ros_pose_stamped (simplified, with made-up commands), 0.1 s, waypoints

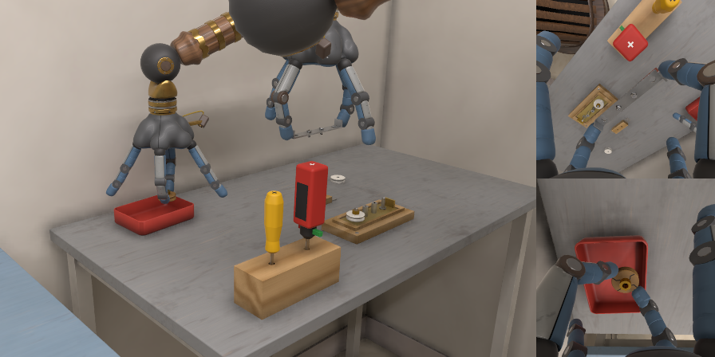R 751 -396 70, -1 0 -100, -3 100 0, 35, tips 0 -28 178, 123 0 175, 0 27 178, -123 0 175. L 438 -204 279, 0 0 -100, 71 71 0, 122, tips 0 71 179, 116 0 177, 0 -70 178, -116 0 177. Base. Camera 496 803 519, 2 -95 -32, -100 -3 2
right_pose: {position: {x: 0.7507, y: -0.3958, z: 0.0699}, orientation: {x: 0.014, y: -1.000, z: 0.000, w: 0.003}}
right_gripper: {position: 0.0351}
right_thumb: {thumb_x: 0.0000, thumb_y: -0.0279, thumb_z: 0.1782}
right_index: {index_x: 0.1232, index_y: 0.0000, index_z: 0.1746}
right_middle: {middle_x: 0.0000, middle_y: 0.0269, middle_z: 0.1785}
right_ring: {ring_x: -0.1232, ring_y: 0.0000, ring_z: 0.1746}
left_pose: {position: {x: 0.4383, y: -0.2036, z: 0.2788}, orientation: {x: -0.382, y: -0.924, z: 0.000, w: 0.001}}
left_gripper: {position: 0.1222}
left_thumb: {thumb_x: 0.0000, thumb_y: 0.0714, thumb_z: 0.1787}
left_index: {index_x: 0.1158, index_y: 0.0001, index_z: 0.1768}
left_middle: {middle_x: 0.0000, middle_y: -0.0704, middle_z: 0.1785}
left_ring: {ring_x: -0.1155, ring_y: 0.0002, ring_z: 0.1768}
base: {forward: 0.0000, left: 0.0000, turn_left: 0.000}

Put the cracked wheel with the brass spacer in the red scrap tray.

right_pose: {position: {x: 0.7707, y: -0.3952, z: 0.0649}, orientation: {x: 0.009, y: -1.000, z: 0.002, w: -0.001}}
right_gripper: {position: 0.0202}
right_thumb: {thumb_x: 0.0000, thumb_y: -0.0215, thumb_z: 0.1746}
right_index: {index_x: 0.1299, index_y: 0.0000, index_z: 0.1701}
right_middle: {middle_x: 0.0000, middle_y: 0.0159, middle_z: 0.1732}
right_ring: {ring_x: -0.1298, ring_y: 0.0000, ring_z: 0.1701}
left_pose: {position: {x: 0.4385, y: -0.2032, z: 0.2786}, orientation: {x: -0.382, y: -0.924, z: 0.000, w: 0.002}}
left_gripper: {position: 0.1072}
left_thumb: {thumb_x: 0.0000, thumb_y: 0.0570, thumb_z: 0.1767}
left_index: {index_x: 0.1154, index_y: 0.0001, index_z: 0.1770}
left_middle: {middle_x: 0.0000, middle_y: -0.0493, middle_z: 0.1755}
left_ring: {ring_x: -0.1152, ring_y: 0.0002, ring_z: 0.1769}
base: {forward: 0.0004, left: 0.0003, turn_left: 0.001}
